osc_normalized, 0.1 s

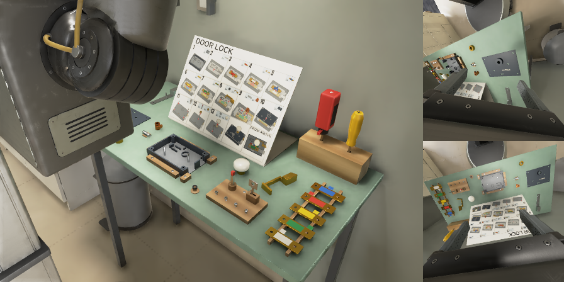R 456 -7 439, 0 0 -100, 0 100 0, 110. L 382 394 164, 3 -47 -88, 51 76 -40, 110. Base. Camera -173 -649 659, 60 56 -57, 68 -74 0

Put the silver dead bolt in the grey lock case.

[0.000, 0.000, 0.000, 0.000, 0.000, 0.000, -1.00, 0.037, -0.110, -0.022, 0.027, -0.041, -0.151, -1.00, 0.000, 0.000, 0.000]
